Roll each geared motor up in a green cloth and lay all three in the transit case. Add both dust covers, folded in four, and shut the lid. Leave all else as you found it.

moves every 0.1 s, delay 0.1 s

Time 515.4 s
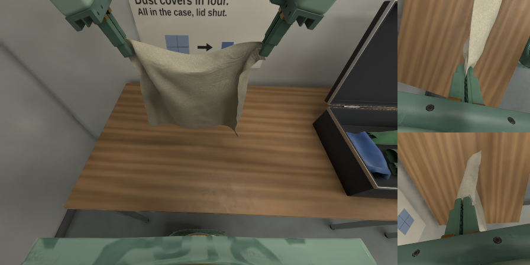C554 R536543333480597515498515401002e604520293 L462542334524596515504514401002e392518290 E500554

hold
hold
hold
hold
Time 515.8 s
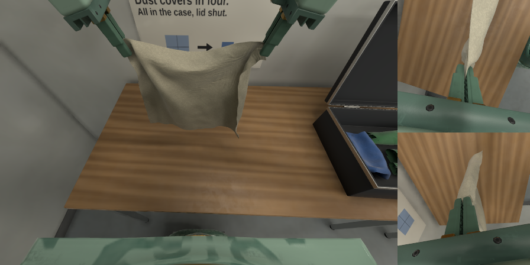C554 R536543333481597515498515401002e604520293 L461542334524596515504514401002e392518290 E500554

hold
hold
hold
hold
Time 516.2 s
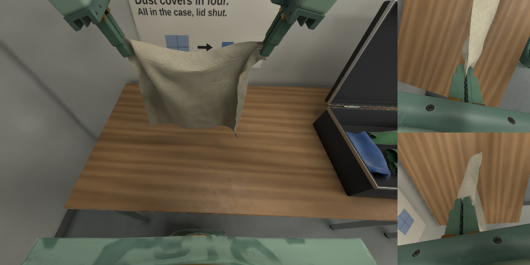C554 R536543333481597515498515401002e604520293 L461542334524596515504514401002e392518290 E500554

hold
hold
hold
hold
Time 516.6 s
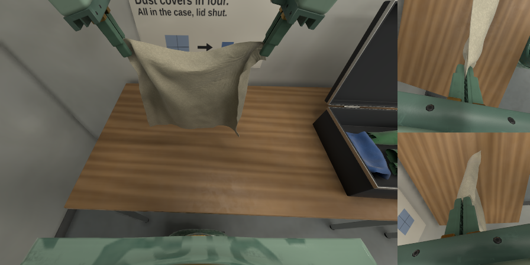C554 R536543333481597515498515401002e604520293 L461542334524596515504514401002e392518290 E500554

hold
hold
hold
hold
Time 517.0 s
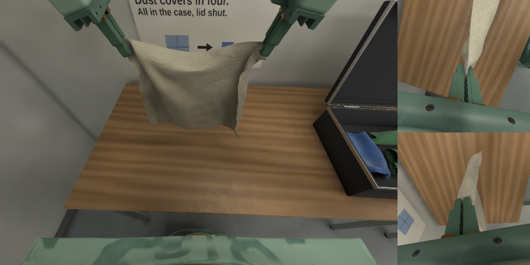C554 R536543333481597515498515401002e604520293 L461542334524596515504514401002e392518290 E500554

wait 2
R500500499 L499500499
Re500500500 Le498496498
Re501499499 L500501500e498494498
R500500499e501497498 Le499494498
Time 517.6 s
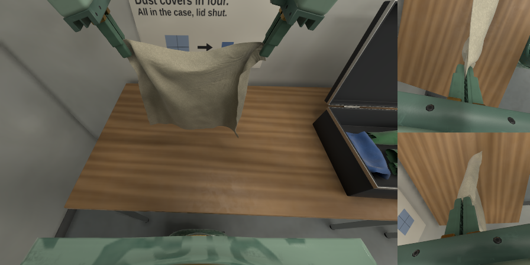C554 R536543333481597515498515401002e604520293 L461542334524596515504514401002e392518290 E500554

Re501496497 Le499495498
Re501495497 Le499493497
R500500500e501495497 Le499493497
Re501496497 Le499495497
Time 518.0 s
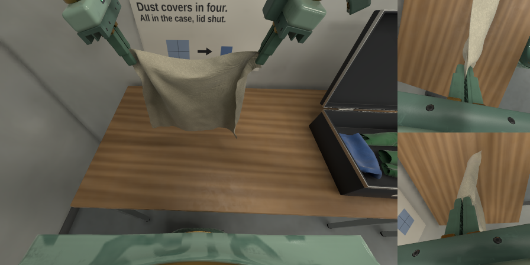C554 R536549335480597515498515401002e604525294 L461549336524596515504514401002e391522291 E500554

Re501494496 Le499493496
Re501493495 L500499499e499491496
Re501494496 Le499492496
R500499499e501495497 Le499493497
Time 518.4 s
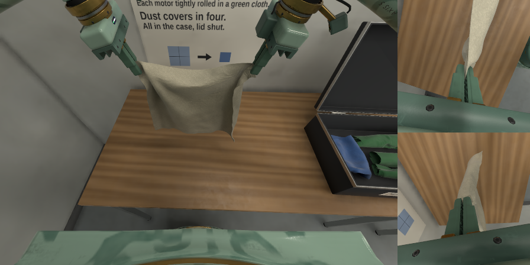C554 R536558338480597515498515401002e604531295 L461557339524596515504514401002e391527292 E500554

Re501496498 L500500499e499496497
hold
L500498499
hold
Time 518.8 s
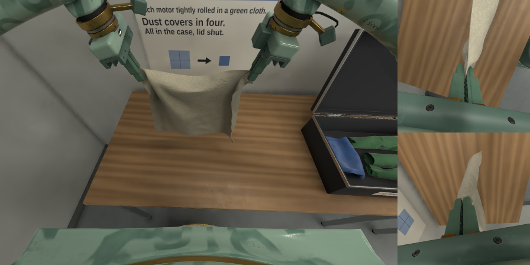C554 R536563340480597515498515401002e605534296 L461562340524596515504514401002e391530293 E500554

hold
hold
hold
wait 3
R501503495499500497500 L499503495500500502500
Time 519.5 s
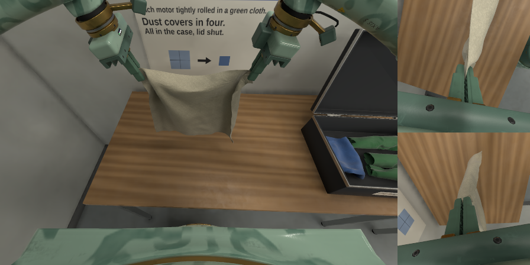C554 R536563340480597515498515401002e605534296 L461562340524596515504514401002e391530293 E500554

R502506490498500493500 L499506490499500504500
R503508488497500491500 L499508488498500505500
R503508488497501491500 L499508488497500505500
R503508488498501491500 L499507489498500505500
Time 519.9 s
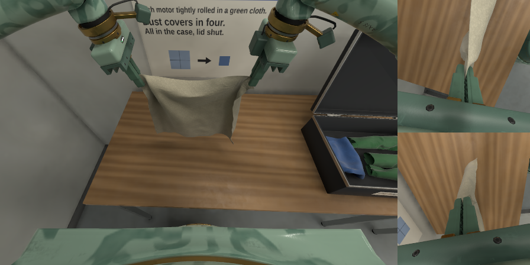C554 R537565336490599512499512401002e604532296 L461565337519597513504512401002e391529293 E500554

R503508489498500491500 L499507489498500504500
R503508488497500491500 L499507488498500504500
R503508488497500491500 L499508488497500505500
R503508489498500491500 L499508488497500505500
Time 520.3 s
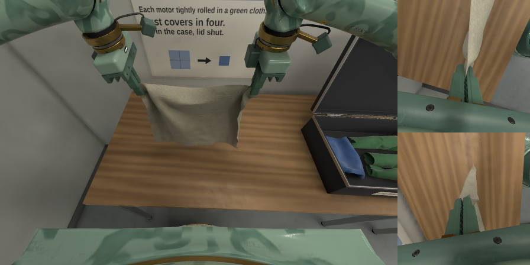C554 R538569331503600509500509400002e602528297 L461568332513599510503510401002e391528293 E500554

R503508489498500491500 L500508488498500504500
R502507488498500491500 L500507488498500504500
R502507488497500491500 L499507489497500505500
R503507489497500491500 L499507489497501505500
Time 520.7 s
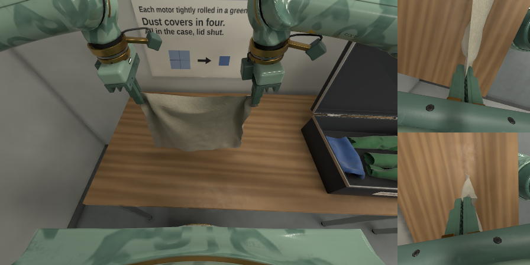C554 R539573326517598506501506400002e599525299 L460572327506600506502506400002e392527293 E500554

R503508489498500491500 L499508489498500504500
R503508488498500491500 L499508488498500504500
R503507487497501491500 L499507488498500504500
R503507488498501491500 L499507488497500505500
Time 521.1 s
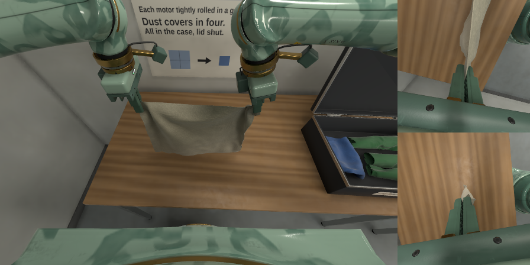C554 R540576322530595503501503400002e594521300 L460575322499600503502503400002e393527294 E500554

R502507490498500492500 L499507489497500505500
R502504494498500495500 L500504493
R501500497499500498500
hold
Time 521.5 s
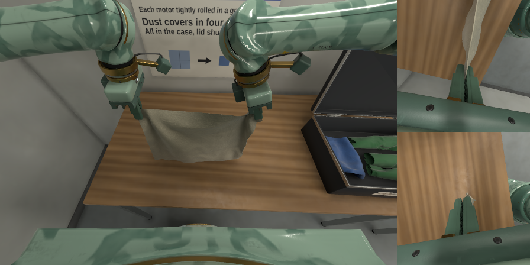C554 R541579318539592500500500400002e590519301 L460578319494600500501500400002e394526295 E500554

hold
hold
hold
hold
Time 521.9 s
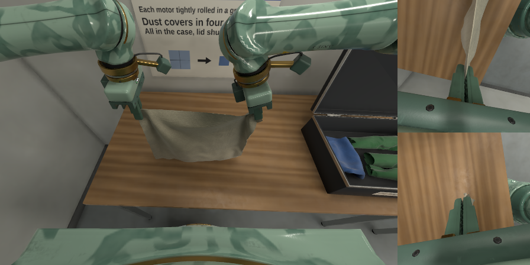C554 R541578318539592500501500400002e590518301 L460578319494600500501500400002e394526295 E500554

hold
hold
hold
hold
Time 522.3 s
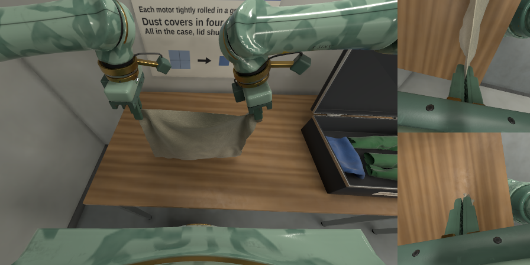C554 R541578318539592500501500400002e590518302 L460578319494600500501500400002e394526295 E500554

hold
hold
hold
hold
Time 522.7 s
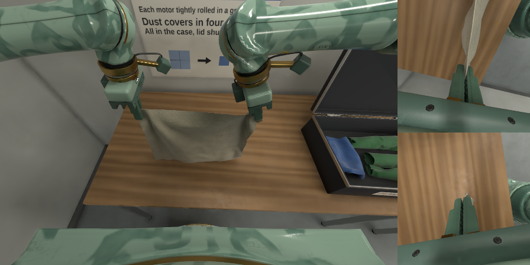C554 R541578318539592500501500400002e590518301 L460578319494600500501500400002e394526295 E500554

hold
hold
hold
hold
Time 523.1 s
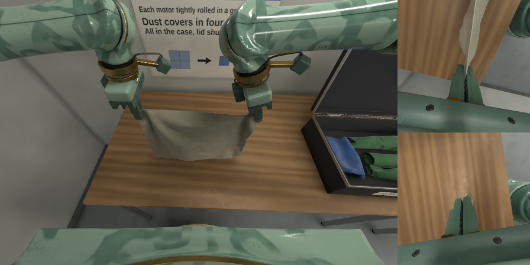C554 R541578318539592500501500400002e590518301 L460578319494600500501500400002e394526295 E500554

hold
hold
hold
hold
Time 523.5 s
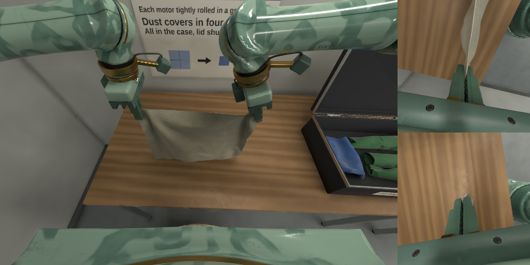C554 R541578318539592500501500400002e590518301 L460578319494600500501500400002e394526295 E500554

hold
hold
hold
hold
